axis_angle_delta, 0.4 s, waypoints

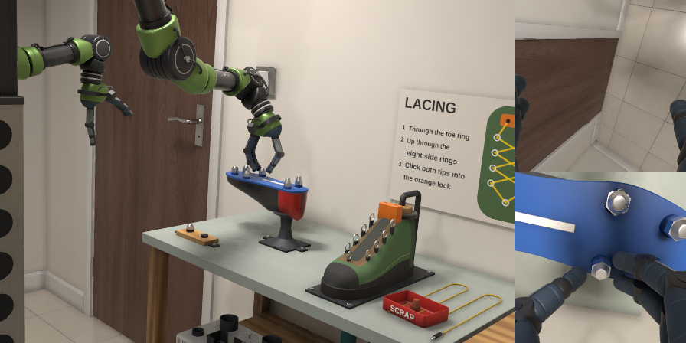R 606 -150 968, 0 1 -100, -34 94 1, 23, tips 0 -21 146, 12 20 147, -12 19 147. L 362 264 1037, 53 8 -85, -84 -13 -53, 126, tips 0 75 145, 12 -74 147, -12 -74 147. Base. Camera -590 -1384 1287, 68 71 -19, 73 -68 6

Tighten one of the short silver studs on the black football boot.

right position: 0.1 0.0 -0.4; rotation: 0.00 -0.01 1.00 55.5; gripper: 2.3; thumb: 0.0 0.0 0.0; index: 0.0 0.0 0.0; middle: 0.0 0.0 0.0
left position: 0.0 0.0 0.0
base: 0.0 0.0 0.0
